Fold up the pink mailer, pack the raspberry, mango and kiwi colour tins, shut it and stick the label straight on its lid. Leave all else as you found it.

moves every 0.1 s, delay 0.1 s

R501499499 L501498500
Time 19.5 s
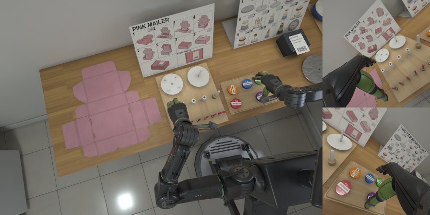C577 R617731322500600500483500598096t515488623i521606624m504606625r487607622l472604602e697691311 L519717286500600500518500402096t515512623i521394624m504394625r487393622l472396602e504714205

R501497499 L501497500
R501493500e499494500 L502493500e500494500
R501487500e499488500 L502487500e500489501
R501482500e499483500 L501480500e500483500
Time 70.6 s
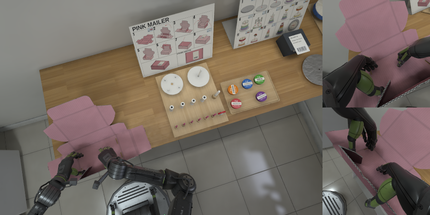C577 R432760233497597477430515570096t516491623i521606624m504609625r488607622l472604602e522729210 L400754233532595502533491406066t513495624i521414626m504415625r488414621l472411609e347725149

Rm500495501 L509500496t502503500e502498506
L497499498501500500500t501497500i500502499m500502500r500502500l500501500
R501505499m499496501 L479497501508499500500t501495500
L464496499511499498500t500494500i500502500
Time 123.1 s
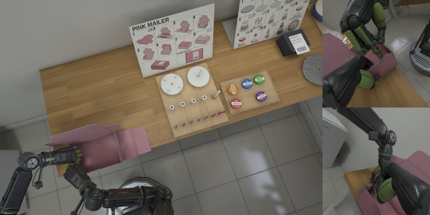C577 R396744225468591525428459556000t521544580i517548625m506544575r490540566l478539560e498743195 L389757238501600500402501483003t515459622i519440625m503442624r488443621l473443609e346708166

R501513500
R501516500 Li501518492m501507496r500504499
R502519501
R501519501
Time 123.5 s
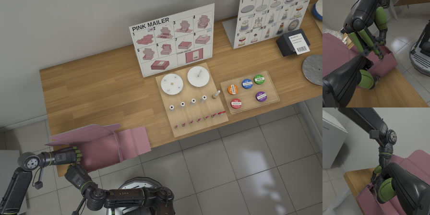C577 R396745225466590527429457555000t521544580i517548625m506544575r490540566l478539560e500744193 L389757238500600500402500482003t514459622i519440625m504442624r488443621l473443609e346708166

hold
hold
L501501501t498479490i501515495m501505498
L501502501t496486494i502511496m501503499r500503499
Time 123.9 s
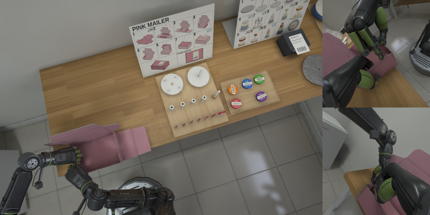C577 R396745225465590527429456555000t521544580i517549625m506544575r490540566l478539560e500744193 L389757238500600500402500482003t514459622i519440624m504441624r488443621l473443609e346708166

L501503500t495490496i502508497m501502499r500502499
R501518502 Lt496493497i501507498m500501500
Ri500498499 L500503500t497494498i500505498m500499500r500501500l499499500
L500503501t499495499i500504499
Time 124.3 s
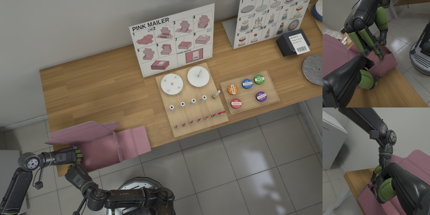C577 R396745225465590527429456555000t521544580i517549625m506544575r490540566l478539560e500744193 L390758238500600500402500482005t513461623i521440625m505441624r487443621l473443609e346708166

Lt499496499i500503499
Ri500499500 Lt500497499
Ri501496499 Lt501496499i500502500
R502520502 Li500503500m499501501
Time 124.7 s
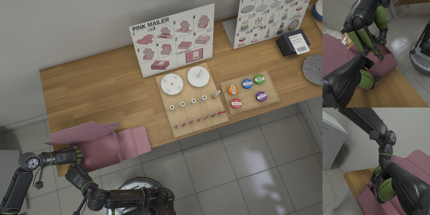C577 R396745225465590527429456555000t521544580i517550625m506544575r490540566l478539560e500744193 L390758238500600500402500482007t513462623i521440625m505440624r487443621l472442609e346709166

R502521503
R503522503497501496500i501496499 Lt501496499
R503523503 Lt501495499i500504499m500501500
Ri500495498 Lt502495499
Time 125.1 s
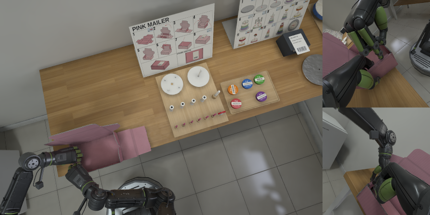C577 R397745225465590527429456555000t521544580i517550625m506544575r490540566l478539560e501744193 L390758238500600500402500482007t513462623i521440625m504441625r487443622l472442609e346709166

hold
Lm500502500
Ri501494498
hold
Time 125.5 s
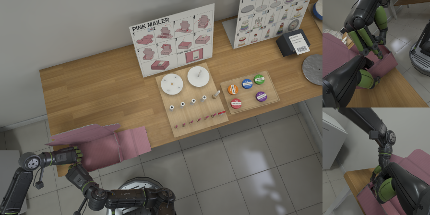C577 R397745225464589527429455555000t521544580i517550625m506544575r490540566l478539560e501744193 L390758238500600500402500482006t514462623i521440625m504441625r487443622l472442609e346709166

Ri501493498
R502523503
R502524503
R503525503i501495498 Lt503495499
R504526502
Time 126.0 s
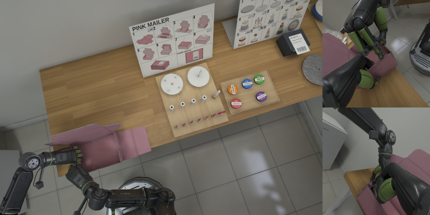C577 R397745225464589527429455555000t521544580i517548625m506544575r490540566l478539560e501744193 L390758238500600500402500483006t514462624i521440625m504442625r487443622l472442609e346709166

R504527503
hold
hold
hold
R503521502
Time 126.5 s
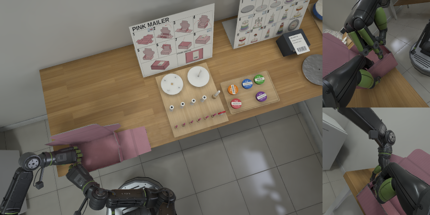C577 R397746225464589527430455555000t521544580i517548625m506544575r490540566l478539560e501744193 L390758238500600500402500483006t515462624i521440625m504442626r487443622l472442609e346709166

R502515502
R500509503i500495498
R500503502 Lt502494498i499504499m500500499
R500498501i500496499
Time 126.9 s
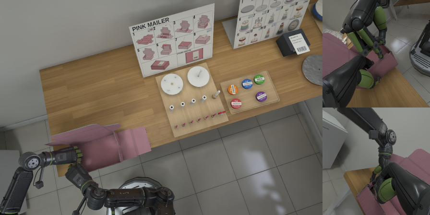C577 R397745225466591526429458556000t521544580i517546624m506544575r490540566l478539560e500744193 L390758238501600500402501483006t516462624i521440625m504441626r487443622l472442609e346709166

R500493500
R500493499i500497498
Ri500502501
R501498499i499504502 Lt500495498m500501500
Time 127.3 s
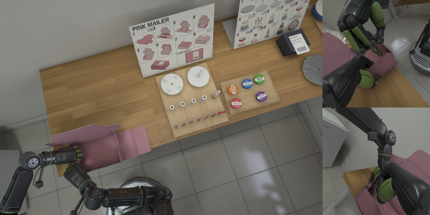C577 R396744226468592525428460557000t521544580i518543623m506544575r490540566l478539560e498743195 L389758238501600500401501483006t516461623i521440626m504441625r487443622l472442609e346709166

L500500499
R502498497i500502501
R507495488
R512494479i500501500e508503494
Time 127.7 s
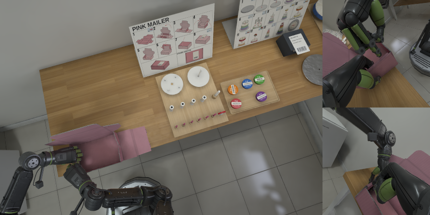C577 R397743225468592525428460557000t521544580i517548624m506544575r490540566l478539560e498743194 L389758238501600500401501483006t516461623i521440626m504441625r487443622l472442609e346709166

R512497474e509505491
R509503476
R505511484 Lt499495499
R502516495i500502501
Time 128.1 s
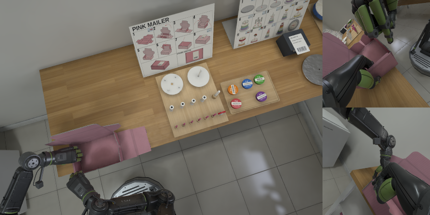C577 R401743215468591525428459556000t521544580i518546624m506544575r490540566l478539560e501745190 L389758238501600500402501483006t516461623i521440626m504441625r487443622l472442609e346709166

R500513503
R499506507
R498501509i499501500
R497499509
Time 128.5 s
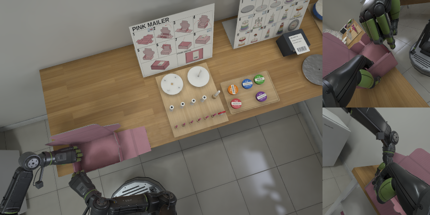C577 R401748217468592525428460557000t521544580i518547624m506544575r490540566l478539560e503746189 L389758238501600500402501483006t516461624i521440626m504441625r487443622l472442609e346709166

R498498506
Ri500502501
R501499500
hold
Ri499504501
